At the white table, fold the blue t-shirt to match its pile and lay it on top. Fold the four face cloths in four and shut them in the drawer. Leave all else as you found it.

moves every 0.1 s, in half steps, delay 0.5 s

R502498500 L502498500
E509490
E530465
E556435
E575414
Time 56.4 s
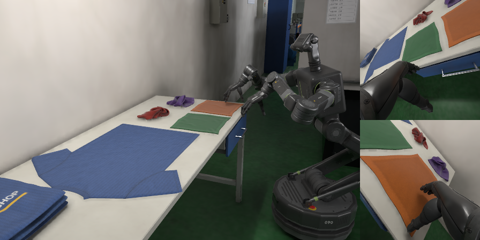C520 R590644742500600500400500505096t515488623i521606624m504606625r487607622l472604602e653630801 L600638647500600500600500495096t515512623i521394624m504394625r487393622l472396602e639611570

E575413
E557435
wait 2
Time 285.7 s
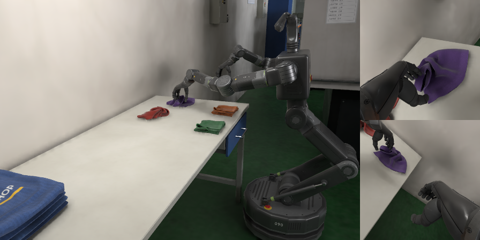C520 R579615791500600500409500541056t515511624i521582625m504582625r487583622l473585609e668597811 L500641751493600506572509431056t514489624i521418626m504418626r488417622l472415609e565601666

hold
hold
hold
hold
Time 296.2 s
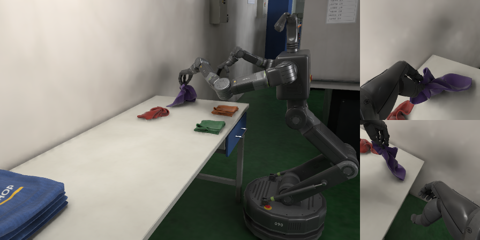C520 R574616789488596474409500542056t515511624i521582625m504582625r487583622l473585609e672600811 L507613750476595522568532435000t515460624i522445627m503443624r488451621l472449609e560602653

R482504490472500515500 L528432485511500510500
R482504490471500513500 L531432481511500510500
R482504489473500512500 L535432480509500511500
R481506487473500512500 L537432479509500511500
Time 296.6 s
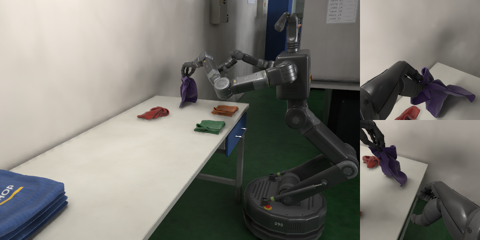C520 R570616787479587456409500542056t515511624i521582625m504582625r487583622l473585609e675603810 L511600748469590529565543437000t515459624i522445627m503443624r488451621l472449609e558601649

R481508487471500513500 L539434480511500510500e492484488
R481508487471500513500 L542434476511500510500
R480508485471502513500 L544434476511500510500
R480506485474502514500 L547432477509500511500
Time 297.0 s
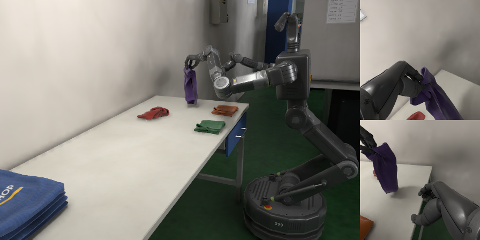C520 R566617785472574439409500542056t515511624i521582625m504582625r487583622l473585609e677608808 L517586746463586536562552441000t515459624i522445627m503443624r488451621l472449609e557599647

R483506488478500510500 L537446481509500509500
R489504490484500507500 L528458485508500507500
R493500494491500504500 L515480489
L506490495l500501500
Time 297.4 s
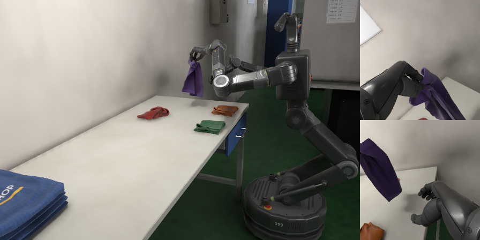C520 R562619783466557425409500542056t515511624i521582625m504582625r487583622l473585609e676614806 L525572742456580542557561445000t515459624i522445627m503443625r488451621l472449609e556596644

L501498497
hold
hold
hold
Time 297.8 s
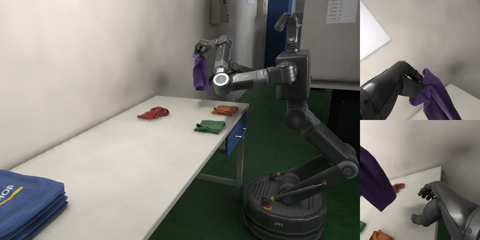C520 R558619780462543418409500542056t515511624i521582625m504582625r487583622l473585609e674620802 L531562739451574546554567449000t515459624i522444627m503443625r488451621l472449609e555593644

hold
hold
hold
hold
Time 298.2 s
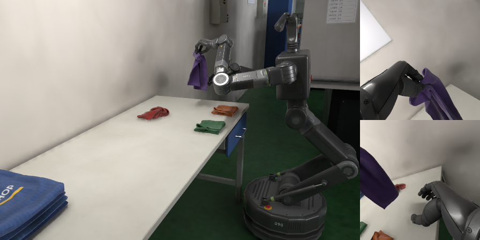C520 R558619780462542418409500542056t515511624i521582625m504582625r487583622l473585609e674621802 L532562739451574546554567449000t515459624i522444627m503443625r488451621l472450609e555593644

hold
hold
hold
hold
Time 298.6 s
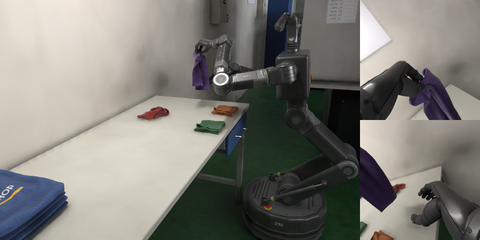C520 R558619780462543418409500542056t515511624i521582625m504582625r487583622l473585609e674621802 L532562739452574546554567449000t515459624i522444627m503443625r488451621l472450609e555593644

hold
hold
hold
hold
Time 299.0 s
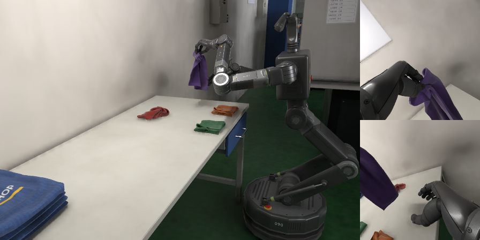C520 R558619780462543418409500542056t515511624i521582625m504582625r487583622l473585609e674621802 L532562739452574546554567449000t515459624i522444627m503443625r488451621l472450609e555593644

hold
hold
hold
hold
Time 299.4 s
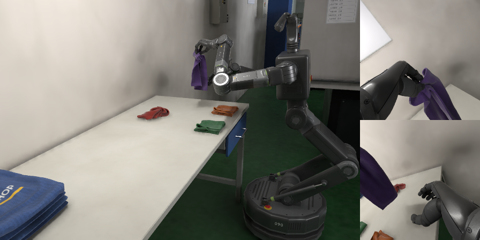C520 R558619780462543418409500542056t515511624i521582625m504582625r487583622l473585609e674621802 L532562739452574546554567449000t515459624i522444627m503443625r488451621l472450609e555593644

hold
hold
hold
hold
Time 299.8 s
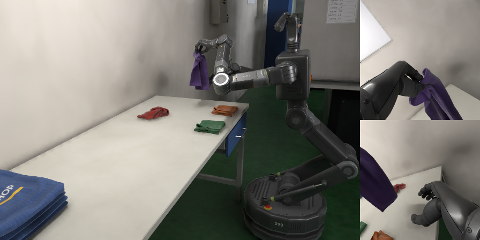C520 R558619780462543418409500542056t515511624i521582625m504582625r487583622l473585609e674621802 L532562739452574546554567449000t515459624i522444627m503443625r488451621l472450609e555593644

hold
hold
hold
hold
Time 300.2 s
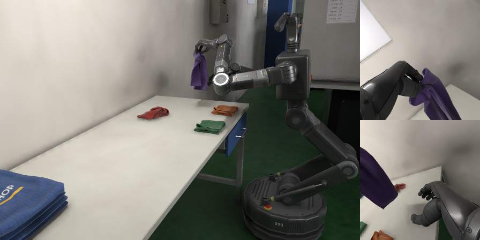C520 R558619780462543418409500542056t515511624i521582625m504582625r487583622l473585609e674621802 L532562739452574546554567449000t515459624i522444627m503443625r488451621l472450609e555593644

hold
hold
hold
hold
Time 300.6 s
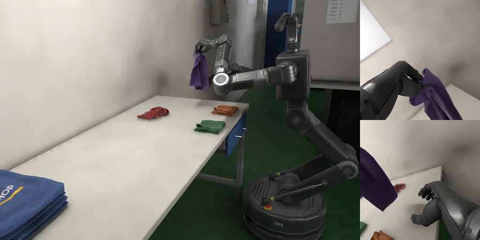C520 R558619780462543418409500542056t515511624i521582625m504582625r487583622l473585609e674621802 L532562739452574546554567449000t515459624i522444627m503443625r488451621l472450609e555593644

hold
hold
hold
hold
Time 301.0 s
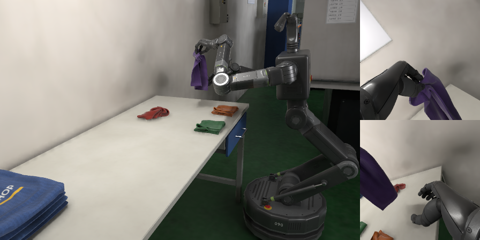C520 R558619780462543418409500542056t515511624i521582625m504582625r487583622l473585609e674621802 L532562739452574546554567449000t515459624i522444627m503443625r488451621l472450609e555593644

hold
hold
hold
hold
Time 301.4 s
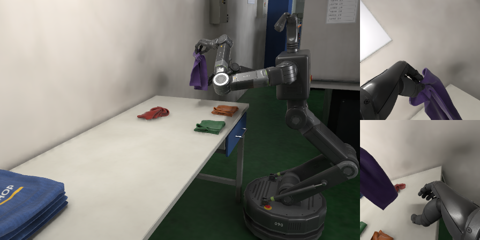C520 R558619780462543418409500542056t515511624i521582625m504582625r487583622l473585609e674621802 L532562739452574546554567449000t515459624i522444627m503443625r488451621l472450609e555593644

hold
hold
hold
hold
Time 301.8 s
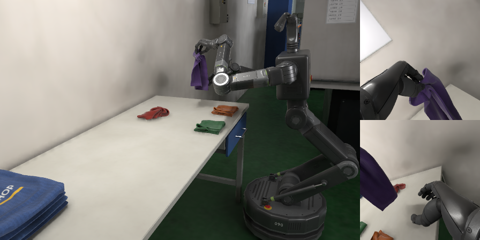C520 R558619780462543418409500542056t515511624i521582625m504582625r487583622l473585609e674621802 L532562739452574546554567449000t515459624i522444627m503443625r488451621l472450609e555593644

hold
hold
hold
hold
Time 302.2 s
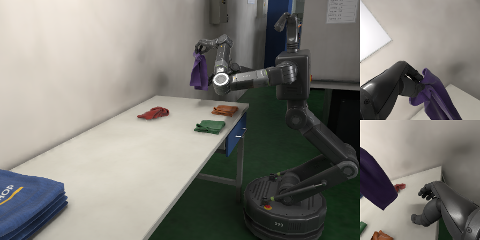C520 R558619780462543418409500542056t515511624i521582625m504582625r487583622l473585609e674621802 L532562739452574546554567449000t515459624i522444627m503443625r488451621l472450609e555593644

R506496493500506500500 L502496499500498500500
R512494488498514501500 L503496501501496502500
R520492480496524502500e546484510 L507496506501492502500
R524490476495528504500 L510498507502490504500
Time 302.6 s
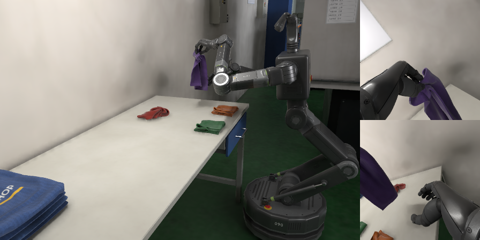C520 R558619780462543418409500542056t515511624i521582625m504582625r487583622l473585609e674621802 L532562739452574546554567449000t515459624i522444627m503443625r488451621l472450609e555593644

R526490471495530504500 L509498509502488504500
R524492467495530504500 L507500510503488503500
R520488467495532504500 L507496510503488501500
R516490468495534504500 L507498510501486502500
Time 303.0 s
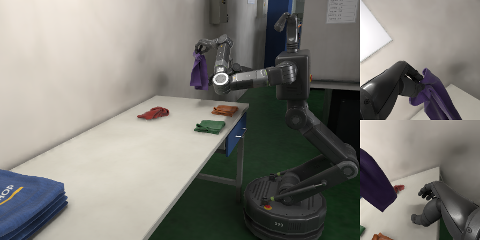C520 R559619779456542420412500548056t515511624i521582625m504582625r487583622l473585609e677621802 L532562740450574546554568450000t515459624i522444627m503443625r488451621l472450609e555593645

R515490471495534504500 L508496512502486504500
R515492471495532504500 L508498512502488504500
R514492467497532503500 L510498513502488504500
R511492466498532505500e474568433 L510498513503486503500
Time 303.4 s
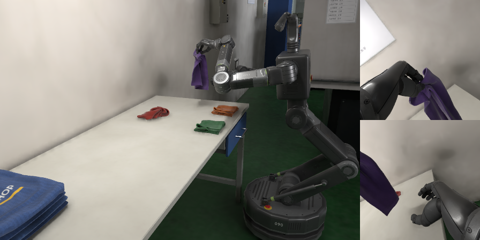C520 R564617774439538430424499565056t515511624i521582625m504582625r487583622l473585609e686619803 L533562742445572543557569456000t515459624i522445627m503443625r488451621l472450609e556592649

R508492464498534505500e466564425 L511498515503486503500
R508492464498534505500e461560419 L508498514501486502500
R506492460498532505500 L509496516502486504500
R505494458500532504500 L509498516502486504500
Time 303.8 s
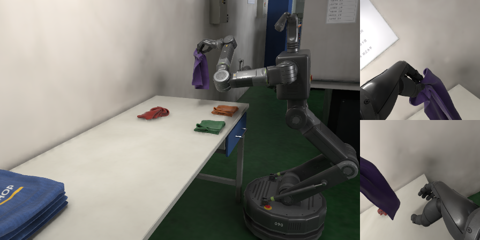C520 R566616768422534447444500583056t515511624i521582625m504582625r487583622l473585609e685637789 L534562745440571537560571462000t515459624i522445627m503443625r488451621l472450609e558591656

R501494458500532504500 L511498515502486504500
R501492458500532504500 L511498515502486504500
R499494465500526504500e464518435 L510498513501488502500e512486525
R499494474500520504500e474508466 L507498510501492502500m502511495e508486518
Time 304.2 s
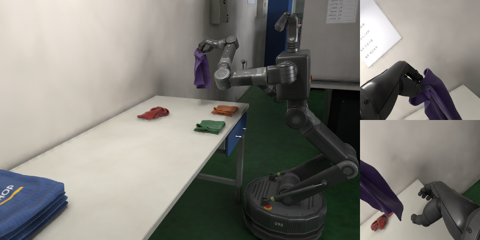C520 R568614762411530467465500594056t515511624i521582625m504582625r487583622l473585609e678650773 L536562749435569532562572469000t515459624i522445627m503443625r488451621l472450609e560589662

R500496487e486502489 L504496505
Re494500496
R501498497
hold
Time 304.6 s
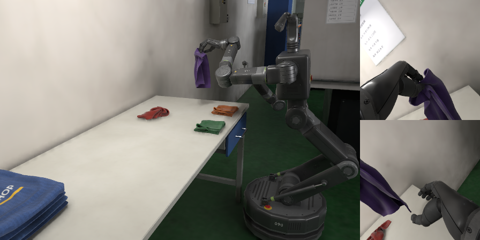C520 R568613755405527485484500599056t515511624i521582625m504582625r487583622l473585609e671656758 L537562752431567527563574475000t515459624i522445627m503443625r488451621l472450609e562588667

hold
hold
hold
hold
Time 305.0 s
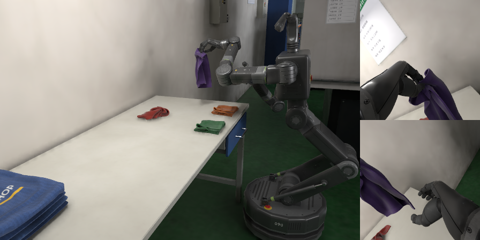C520 R567613753404526491490500600056t515511624i521582625m504582625r487583622l473585609e668657754 L538562753430567525563574477000t515459624i522445627m504443625r488451621l472450609e563586670

hold
R502498499
hold
L501498497500498500500
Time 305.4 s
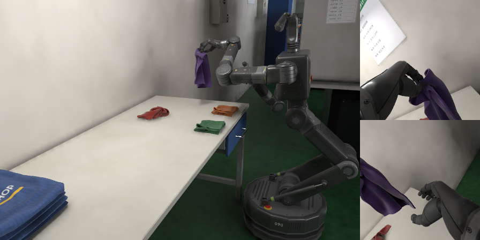C520 R567613753404526490490500600056t515511624i521582625m504582625r487583622l473585609e668657754 L538562753430567525563574477000t515459624i522445627m504443625r488451621l472450609e563586669

hold
hold
hold
hold
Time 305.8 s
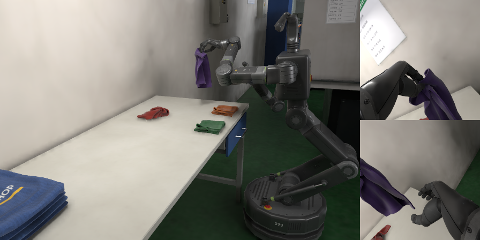C520 R567613754404526491490500600056t515511624i521582625m504582625r487583622l473585609e668657754 L538562753430567525563574477000t515459624i522445627m504443625r488451621l472450609e563586669

hold
hold
hold
hold
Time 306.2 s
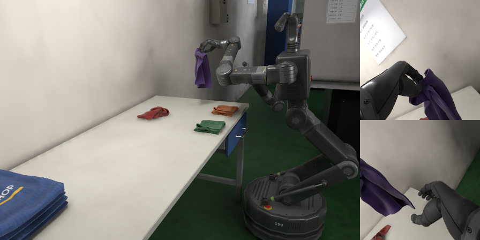C520 R567613754404526490490500600056t515511624i521582625m504582625r487583622l473585609e668657754 L538562753430567525563574478000t515459624i522445627m504443625r488451621l472450609e563586670

hold
hold
R490502498501502502500e494496507
R479506498499504503500e488494512
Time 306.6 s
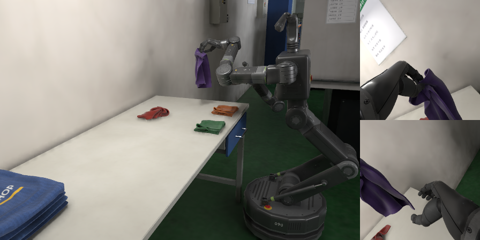C520 R567613754404526490490500600056t515511624i521582625m504582625r487583622l473585609e668657754 L538562753430567525563574478000t515459624i522445627m504443625r488451621l472450609e563586670

R467508500500506504500e477490517
R459510501500506504500e471492509
R452512502500508504500e467490509
R452510502499508503500e462486513 L503496497
R452508502502508504500e463484510
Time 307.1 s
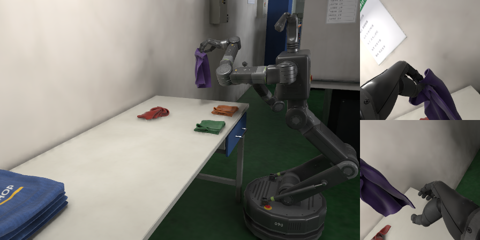C520 R567613753404526491491500600056t515511624i521582625m504582625r487583622l473585609e667656754 L538562753430567525563574478000t515459624i522445627m504443625r488451621l472450609e563586670

R455508503501506502500e463484510
R463506501501506502500e467486510
R472504502e475486512
Re486492508
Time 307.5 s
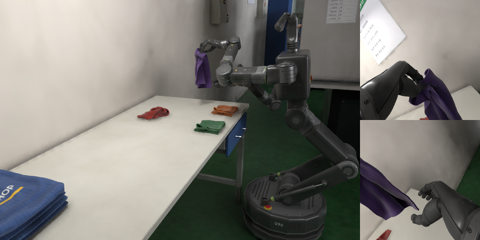C520 R558616754403523495495500600056t515511624i521582625m504582625r487583622l473585609e662655756 L538562753430567524563574478000t515459624i522445627m504443625r488451621l472450609e563586670

hold
R502498499
hold
hold
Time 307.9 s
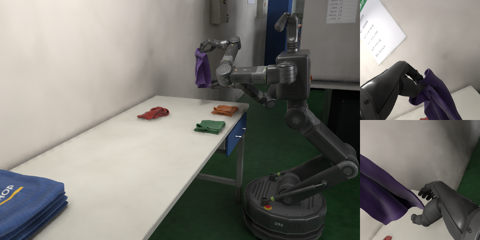C520 R549618755402521500500500600056t515511624i521582625m504582625r487583622l473585609e654651759 L538562753430567525563574478000t515459624i522445627m504443625r488451621l472450609e563586670

hold
hold
hold
hold
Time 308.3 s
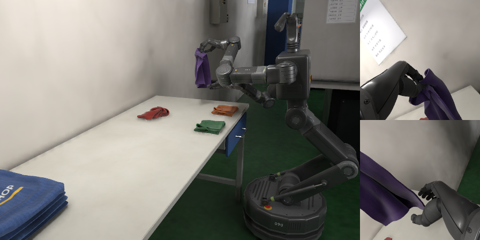C520 R547618756402521501501500600056t515511624i521582625m504582625r487583622l473585609e653650760 L538562753430567525563574478000t515459624i522445627m504443625r488451621l472450609e563586670

hold
hold
hold
hold
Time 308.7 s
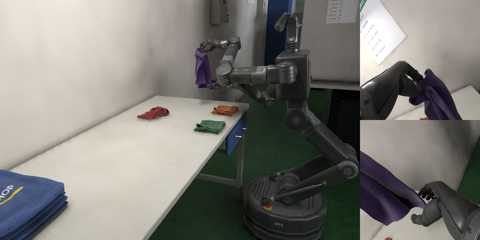C520 R547618756402521501501500600056t515511624i521582625m504582625r487583622l473585609e653650760 L538562753430567525563574478000t515459624i522445627m504443625r488451621l472450609e563586670

hold
hold
hold
hold
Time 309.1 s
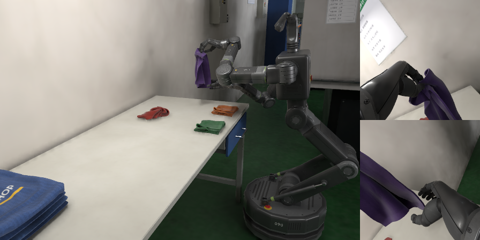C520 R547618756402521501501500600056t515511624i521582625m504582625r487583622l473585609e653650760 L538562753430567525563574478000t515459624i522445627m504443625r488451621l472450609e563586670

hold
hold
R503494497t500506500i500496500m500495500r500495500l500495500
R505490496i500495500l500494500
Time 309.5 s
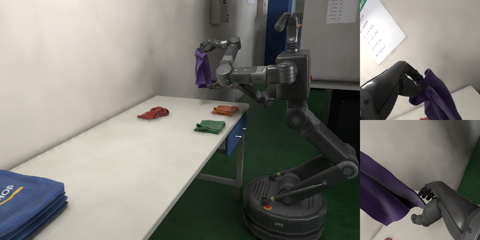C520 R547618756402521501501500600056t515511624i521582625m504582625r487583622l473585609e653650760 L538562753430567525563574478000t515459624i522445627m504443625r488451621l472450609e563586670

R505488496t500506500m500495500r500495500l500494500
R505488496t500504500i500495500m500495500r500495500l500494500
Rt500504500i500495500m500495500r500495500l500494500
Ri500495500m500495500r500495500l500495500
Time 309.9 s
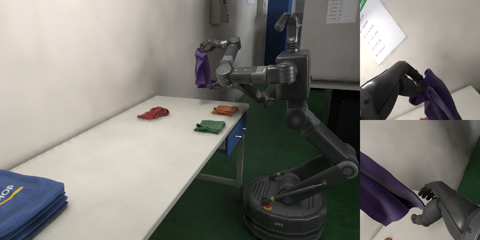C520 R547618756402521501501500600056t515511624i521582625m504582625r487583622l473585609e653650760 L538562753430567525563574478000t515459624i522445627m504443625r488451621l472450609e563586670

Rt500504500i500495500m500495500r500495500l500495500
Ri500495500m500495500r500495500l500495500
Rt500504500i501495500m500495500r500495500l500495500
Rt500504500i501495500m500495500r500495500l500495500
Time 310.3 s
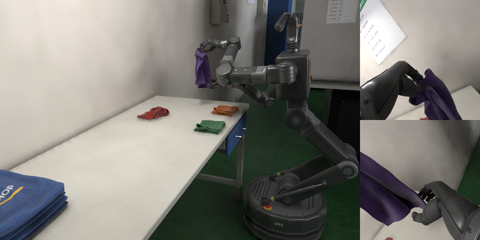C520 R548617755402521501501500600043t515518624i521576625m504575625r487576622l473576609e652650760 L538562753430567525563574478000t515459624i522445627m504443625r488451621l472450609e563586670

Rt500504500i500495500m500495500r500495500l500495500
Rt500504500i500495500m500495500r500494500l500495500
Rt500504500i500495500m500495500r500494500l500495500
Rt500504500i500494500m500495500r500494500l500495500
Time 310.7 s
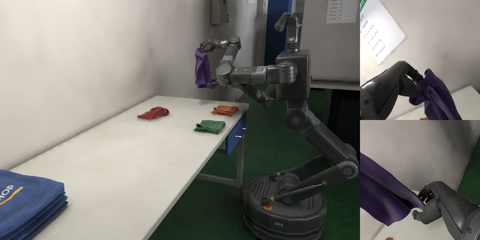C520 R548616755402521501501500600034t515522624i520570625m504570625r487570622l473570609e652650760 L538562753430567525563574478000t515459624i522445627m504443625r488451621l472450609e563586670

Rt500504500i500494500m500495500r500494500l500495500
Rt500505500i500494500m500495500r500494500l500495500
Rt500505500i500494500m500495500r500494500l500495500
Rt500505500i500494500m500494500r500494500l500495500
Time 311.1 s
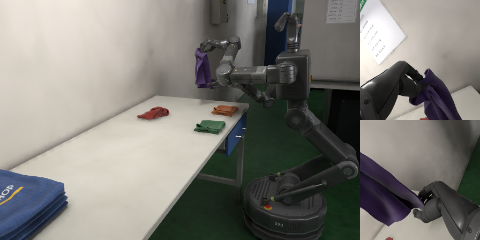C520 R548616755402521501501500600023t515526624i521564626m504564625r487564622l472564609e652650760 L538562753430567525563574478000t515459624i522445627m504443625r488451621l472450609e563586670

Rt500505500i500494499m500494499r500494500l500495500
Rt500505500i500493499m500494500r500494500l500495500
Rt500505500m500495500l500496500
Rt500506500m500496500
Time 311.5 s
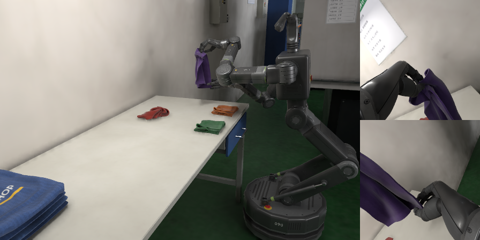C520 R548616755402521501501500600012t515531624i521557626m504557626r487556622l472558609e652650760 L538562753430567525563574478000t515459624i522445627m504443625r488451621l472450609e563586670

Rt500505499i499497499m500499499
Rt501519493i498490496m500494497
Rt503534484i497481491m501489494
Rt506544475i497475487m502486492
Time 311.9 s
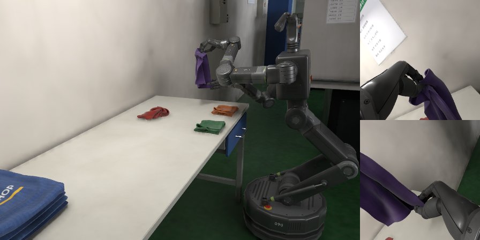C520 R548616755402521501501500600001t515535625i521551626m504551625r487549622l472552609e652650760 L538562753430567525563574478000t515459624i522445627m504443625r488451621l472450609e563586670

hold
Rt505541476
hold
Rt505541476i496474487
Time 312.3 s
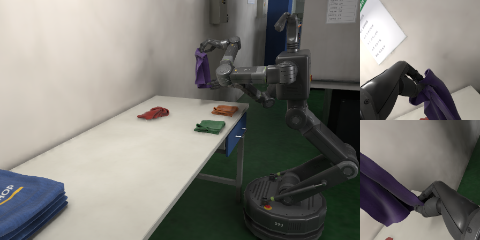C520 R548616755402521501501500600000t515536625i521551626m504549626r487547622l472549609e652650760 L538562753430567525563574478000t515459624i522445627m504443625r488451621l472450609e563586670

hold
Rt505541476
Rt505542476
hold
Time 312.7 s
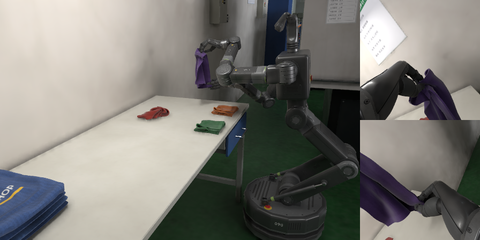C520 R548616755402521501501500600000t516539625i522551626m503547625r487547622l472549609e652650760 L538562753430567525563574478000t515459624i522445627m504443625r488451621l472450609e563586670

hold
hold
Ri496474486
hold
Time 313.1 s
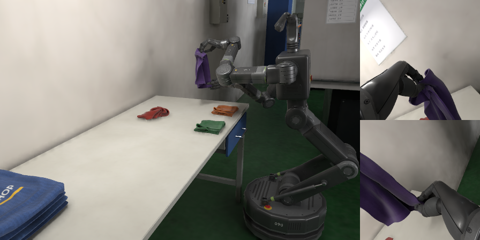C520 R548616755402521501501500600000t516539625i522551626m503547625r487547622l472549609e652650760 L538562753430567525563574478000t515459624i522445627m504443625r488451621l472450609e563586670

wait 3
R502492504501496497500 L499498492500504500500
R501488508503492492500 L494498483500506500500
R501480513508486488500 L489500472500510500500
R500476515512480483500 L487500466500512500500
R501472517513478481500 L485502463500514500500
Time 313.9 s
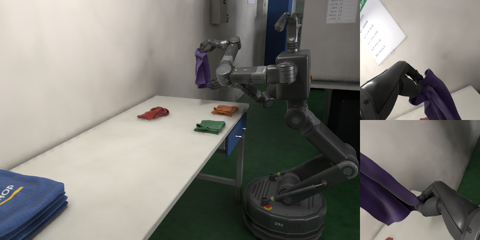C520 R548616755402521501501500600000t516540624i522552626m503547625r487547622l472549609e652650760 L538562753430567525563574478000t515459624i522445627m504443625r488451621l472450609e563586670

R501472517513478481500e496464559 L485502463500514500500
R500472513514478483500e496460559 L485504463501512497500
R499472512517478484500e494460553 L486502465499510498500
R497472508517478484500 L487506466499508498500
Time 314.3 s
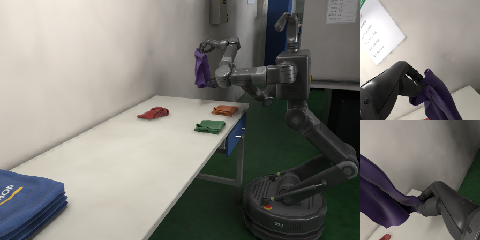C520 R548614757404527495494496600000t516540624i522552626m503547625r487547622l472549609e652649763 L536562749431567528562574474000t515459624i522445627m504443625r488451621l472450609e562588666

R497470508517480484500 L485504467499506498500
R497470503516480486500 L485506467501506497500
R496470502517480488500 L488506468501506497500e492508458
R496470500519480489500 L487508466500506496500
